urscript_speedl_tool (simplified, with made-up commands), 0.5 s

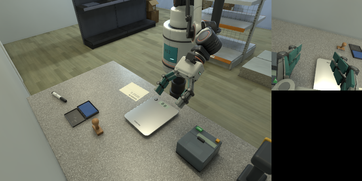R 95 423 488, -64 56 -53, -64 0 77, 92. Camera 625, -4 62 78, 100 7 0

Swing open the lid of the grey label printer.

speedl(in_tool([-0.076, -0.208, -0.048, 0.06, 0.04, -0.05]), a=5)
rq_move(60)
